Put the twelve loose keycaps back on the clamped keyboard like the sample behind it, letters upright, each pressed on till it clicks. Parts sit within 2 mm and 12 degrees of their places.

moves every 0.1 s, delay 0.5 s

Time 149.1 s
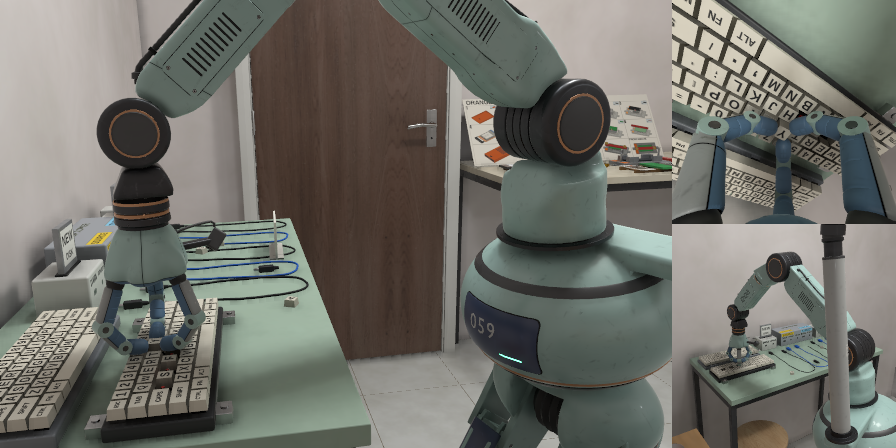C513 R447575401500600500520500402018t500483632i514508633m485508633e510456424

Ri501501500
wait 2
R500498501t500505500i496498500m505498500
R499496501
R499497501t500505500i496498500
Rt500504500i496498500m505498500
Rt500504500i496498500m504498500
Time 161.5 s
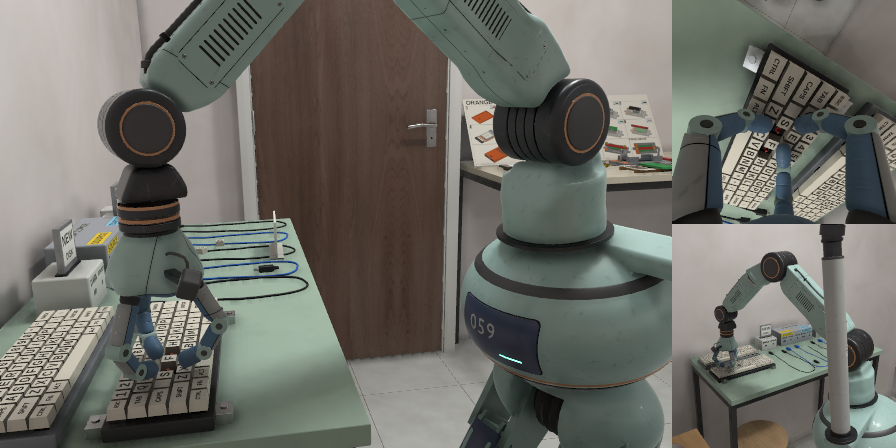C513 R454571388500600500401500488033t500476633i520511633m476513633e515454418

R488498565501505500500
R489500564501504500500
R488501564500504500500
R488502564500504500500
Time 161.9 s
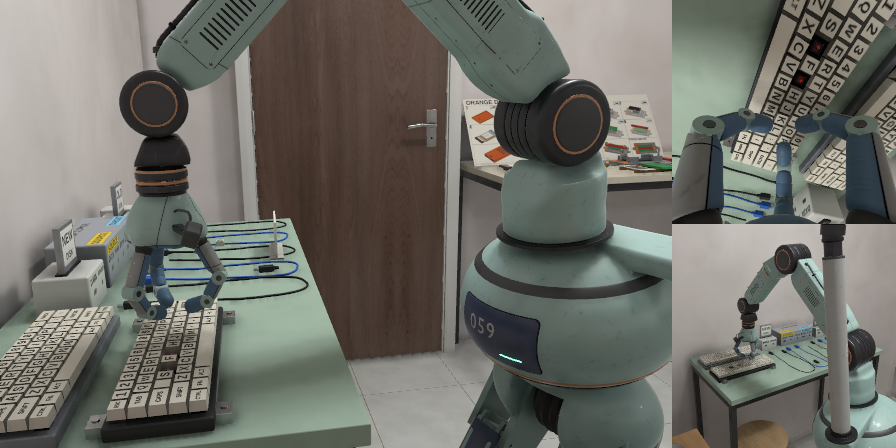C513 R450567415500600499400500494028t500478633i519511633m481511633e514449431

R488502564501504500500
R489504564501504500500
R489505563501504500500
R489506564501504500500
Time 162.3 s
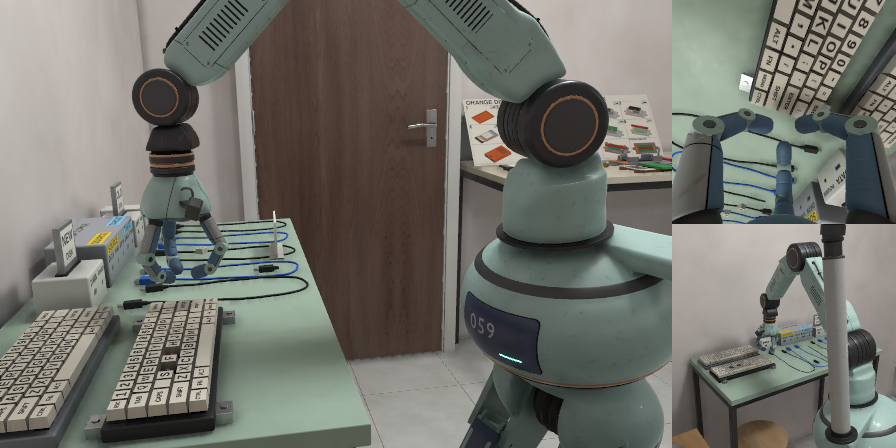C513 R445566443500600499400500501028t500478632i519511633m481511633e512448443

R488507564501504501500
R488509563501504501500
R488510563501504500500
R489510561501504500500
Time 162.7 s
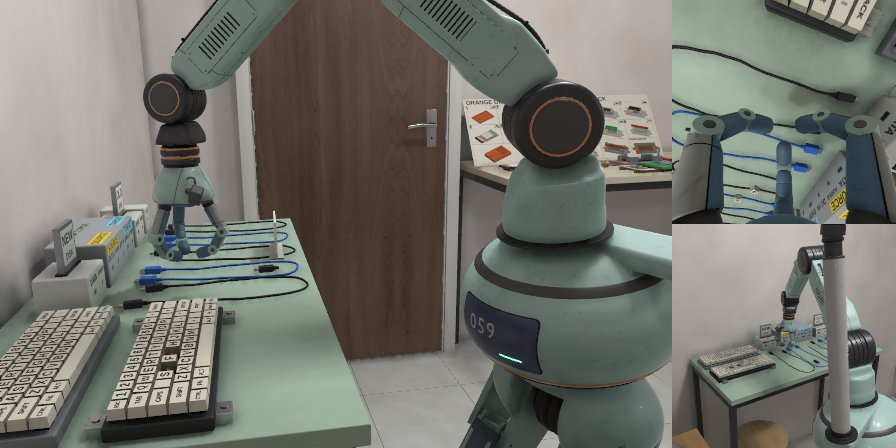C513 R441567471500600499400500507028t500478632i519511633m481511633e508452456

R491510554501504500500
R492509543501503501500
R494506530501502501500
R497504520
